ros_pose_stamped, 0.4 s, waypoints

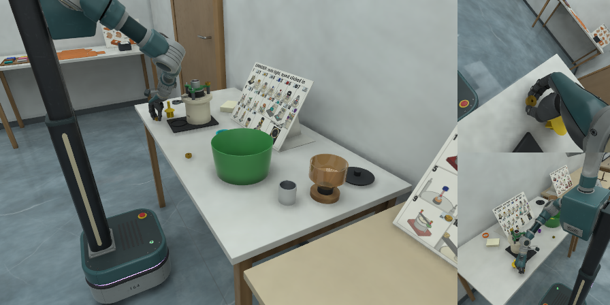R 307 193 755, -1 -1 -100, -36 93 0, 18, tips 15 30 124, 24 64 125, 6 62 125, -10 40 59, -21 39 54. Base. Camera 29 -1288 1333, 36 80 -48, 90 -43 -4
pose: {position: {x: 0.3071, y: 0.1933, z: 0.7546}, orientation: {x: 0.184, y: -0.983, z: 0.003, w: 0.004}}
gripper: {position: 0.0181}
thumb: {thumb_x: 0.0151, thumb_y: 0.0299, thumb_z: 0.1243}
index: {index_x: 0.0237, index_y: 0.0637, index_z: 0.1255}
middle: {middle_x: 0.0059, middle_y: 0.0622, middle_z: 0.1249}
ring: {ring_x: -0.0095, ring_y: 0.0400, ring_z: 0.0593}
little: {little_x: -0.0208, little_y: 0.0394, little_z: 0.0538}
base: {forward: 0.0000, left: 0.0000, turn_left: 0.000}

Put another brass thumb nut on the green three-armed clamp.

pose: {position: {x: 0.3080, y: 0.1907, z: 0.7663}, orientation: {x: 0.199, y: -0.980, z: 0.006, w: 0.003}}
gripper: {position: 0.0034}
thumb: {thumb_x: 0.0170, thumb_y: 0.0440, thumb_z: 0.1206}
index: {index_x: 0.0224, index_y: 0.0564, index_z: 0.1237}
middle: {middle_x: 0.0058, middle_y: 0.0561, middle_z: 0.1223}
ring: {ring_x: -0.0105, ring_y: 0.0417, ring_z: 0.0562}
little: {little_x: -0.0209, little_y: 0.0404, little_z: 0.0514}
base: {forward: -0.0001, left: 0.0001, turn_left: 0.000}
